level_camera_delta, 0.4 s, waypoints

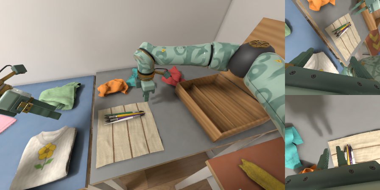R 14 397 374, 0 100 1, 23 1 -97, 22. L -308 319 232, 61 78 13, 68 -44 -58, 110. Base. Head -14 46. Camera 456, 0 72 70, 100 0 0

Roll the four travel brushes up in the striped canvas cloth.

R501500500499500501501 L561520543508549537500 B500500500 E501500
